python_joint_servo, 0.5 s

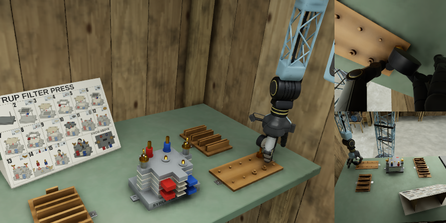R joints 3 76 -1 96 5 7 33, 661 -39 894, 1 0 -100, 75 -66 1, 20, tips 0 -23 175, 30 115 165, 0 20 177, -30 114 165. Torso joints 904. Base. Camera -208 553 1481, 90 -18 -40, -17 -98 6
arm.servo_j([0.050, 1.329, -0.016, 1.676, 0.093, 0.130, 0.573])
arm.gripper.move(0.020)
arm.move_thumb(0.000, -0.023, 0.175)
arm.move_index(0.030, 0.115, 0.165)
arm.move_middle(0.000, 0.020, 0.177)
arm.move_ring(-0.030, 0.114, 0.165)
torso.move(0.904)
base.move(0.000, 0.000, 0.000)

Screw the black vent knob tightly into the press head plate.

arm.servo_j([0.053, 1.101, -0.005, 1.836, 0.016, 0.204, 0.647])
arm.gripper.move(0.005)
arm.move_thumb(0.000, -0.002, 0.166)
arm.move_index(0.030, 0.099, 0.175)
arm.move_middle(0.000, -0.012, 0.162)
arm.move_ring(-0.030, 0.098, 0.174)
